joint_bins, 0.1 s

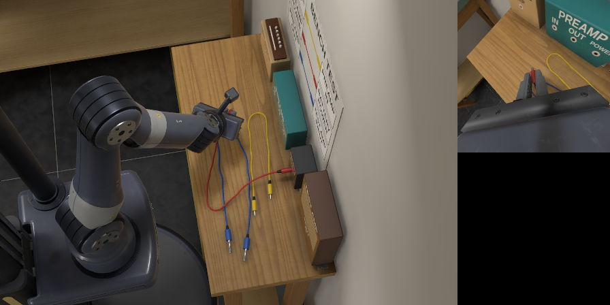R joints -25 23 122 -86 -18 -116, 402 238 74, 38 52 -77, 81 -59 0, 11. Torso joints 512. Camera 276 -509 1538, 7 40 -91, 98 -21 -2

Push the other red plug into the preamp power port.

124 127 127 118 141 151 0 128
